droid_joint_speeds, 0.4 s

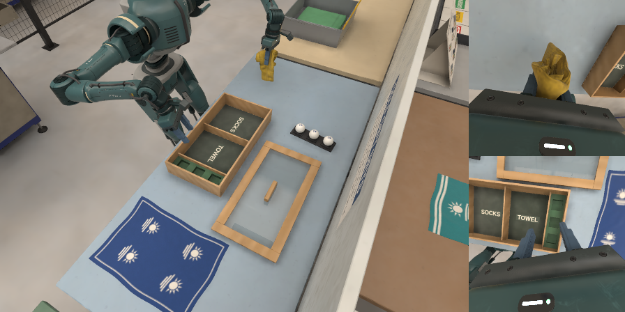R joints 101 90 -92 110 93 -75 0, 436 -422 250, 39 15 -91, 35 -94 0, 50. L joints 95 57 -103 105 98 -73 46, 450 234 145, 0 -18 -98, 0 -98 18, 29. Torso joints 411. Base. Camera 917 -932 1009, -30 52 -80, 88 48 -2

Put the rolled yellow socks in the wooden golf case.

[0.00, 0.00, 0.00, 0.00, 0.00, 0.00, 0.00, 0.55, 0.00, 0.00, 0.00, 0.00, 0.00, 0.00, 0.00, 0.75, 0.000, 0.000, -0.020, -0.001]
